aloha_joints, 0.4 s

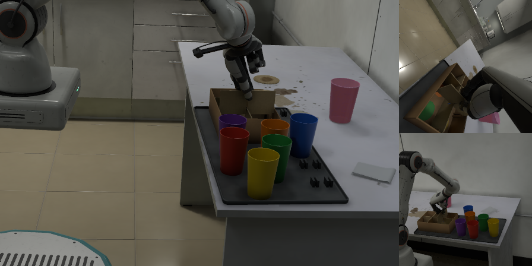R joints 4 29 104 45 60 -165, 657 116 124, 37 8 -92, -9 99 5, 0, tips 21 56 176, 34 74 178, 9 75 177, -15 61 80, -31 60 73. Torso joints 472. Camera 452 -1637 739, 4 92 -39, 100 -2 6
[0.068, 0.514, 1.816, 0.787, 1.039, -2.873, 0.00, 0.021, 0.056, 0.176, 0.034, 0.074, 0.178, 0.009, 0.075, 0.177, -0.015, 0.061, 0.080, -0.031, 0.060, 0.073, 0.472]

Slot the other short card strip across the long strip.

[0.068, 0.518, 1.815, 0.787, 1.038, -2.873, 0.01, 0.021, 0.054, 0.176, 0.033, 0.076, 0.178, 0.009, 0.077, 0.177, -0.015, 0.061, 0.079, -0.031, 0.060, 0.073, 0.472]
